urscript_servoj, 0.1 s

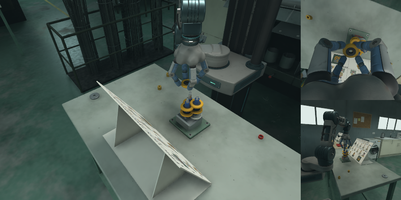R joints 46 -94 11 91 0 78 -13, 427 156 1046, 0 0 -100, 50 87 0, 48, tips 0 -34 157, 34 0 157, 0 33 157, -33 0 158. Torso joints 573. Base. Camera 894 598 1503, -41 -64 -65, -80 59 -6
servoj([0.8048, -1.6356, 0.1986, 1.5919, 0.0039, 1.3554, -0.2239])
rq_move(179)
set_thumb([0.000, -0.034, 0.157])
set_index([0.034, 0.000, 0.157])
set_middle([0.000, 0.033, 0.157])
set_ring([-0.033, 0.000, 0.158])
set_torso([0.573])
set_base([0.000, 0.000, 0.0000])

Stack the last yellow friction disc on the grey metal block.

servoj([0.7613, -1.6211, 0.2434, 1.5671, 0.0035, 1.3305, -0.1945])
rq_move(202)
set_thumb([0.000, -0.032, 0.157])
set_index([0.030, 0.000, 0.155])
set_middle([0.001, 0.029, 0.156])
set_ring([-0.028, 0.000, 0.156])
set_base([0.000, 0.000, -0.0002])
